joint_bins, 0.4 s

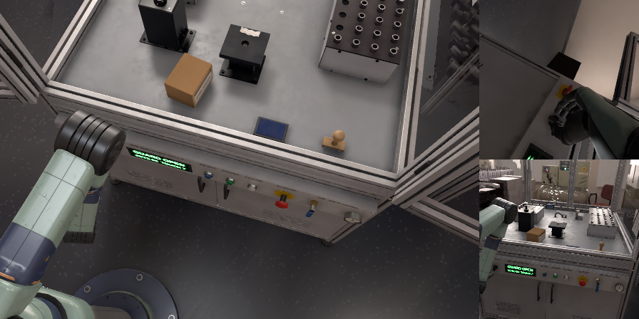R joints 10 80 14 121 -26 -86 -105, 476 97 615, 93 -23 -30, 22 97 -8, 19, tips 16 32 123, 21 65 124, 4 66 125, -12 67 122, -27 69 109. Camera 167 -399 1683, 39 8 -92, 28 -96 3

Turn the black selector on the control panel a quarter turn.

129 125 131 117 129 143 132 59 127 122 131 128 130 130 128 129 129 128 128 128 128 128 128
